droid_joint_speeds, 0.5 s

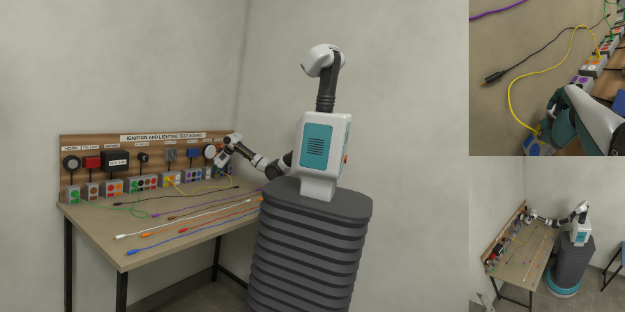R joints 36 18 80 20 -89 -87, 583 -402 68, 28 -57 -77, 33 81 -48, 10, tips 18 29 107, 18 64 108, 6 44 74, -10 40 66, -22 39 60. Torso joints 339. Base. Camera -167 1113 555, 40 -89 -22, -89 -43 12

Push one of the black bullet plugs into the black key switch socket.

[-0.04, -0.13, 0.18, -0.14, -0.15, 0.21, 0.90, 0.000, 0.000, 0.000, 0.000, 0.000, 0.000, 0.000, 0.000, 0.000, 0.000, 0.000, 0.000, 0.000, 0.000, 0.000, 0.000, 0.000, 0.000, 0.000]
